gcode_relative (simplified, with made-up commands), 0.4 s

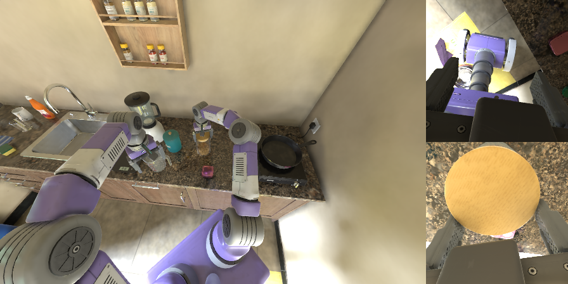R 527 -367 184, 0 0 -100, -42 -91 0, 93. L 428 -38 360, 0 0 -100, 0 -100 0, 94. Camera 30 -47 874, 49 -39 -78, -63 -78 0

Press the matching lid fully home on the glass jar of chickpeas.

T1 G91 G1 X0.3 Y0.2 Z-4.3 A0.0 B0.0 C0.0 S94.0
